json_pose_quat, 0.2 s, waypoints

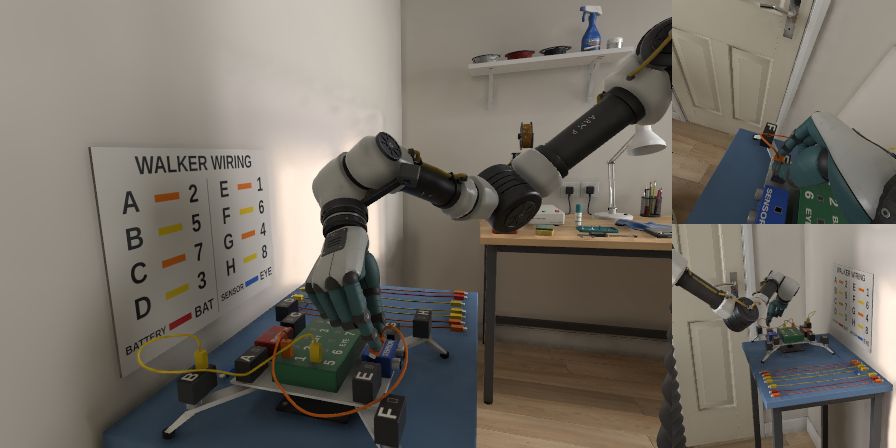R 532 -373 117, -9 37 -92, 93 36 5, 0, tips 16 38 124, 16 56 125, 7 45 63, -10 43 56, -22 42 51. Base. Camera 858 -81 324, -67 -72 -16, -73 68 -4
{"arm": {"position": [0.532, -0.373, 0.117], "rotation": [0.145, -0.550, -0.812, -0.130], "gripper": 0.000, "thumb": [0.016, 0.038, 0.124], "index": [0.016, 0.056, 0.125], "middle": [0.007, 0.045, 0.063], "ring": [-0.010, 0.043, 0.056], "little": [-0.022, 0.042, 0.051]}, "base": [0.000, 0.000, 0.000]}

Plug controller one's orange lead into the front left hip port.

{"arm": {"position": [0.534, -0.374, 0.106], "rotation": [0.130, -0.526, -0.829, -0.141], "thumb": [0.018, 0.053, 0.119], "index": [0.019, 0.041, 0.120], "little": [-0.021, 0.041, 0.052]}}
